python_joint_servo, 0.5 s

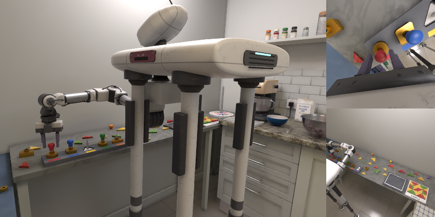R joints 3 101 -89 104 -79 88 -58, 558 377 943, 0 0 -100, -36 -93 0, 48. Torso joints 621. Base. Camera -514 539 1320, 76 -62 -19, -63 -78 2
arm.servo_j([0.053, 1.764, -1.554, 1.820, -1.378, 1.535, -1.008])
arm.gripper.move(0.048)
torso.move(0.621)
base.move(0.000, 0.000, 0.000)

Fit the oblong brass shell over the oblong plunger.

arm.servo_j([0.025, 1.813, -1.500, 1.715, -1.318, 1.600, -1.071])
arm.gripper.move(0.038)
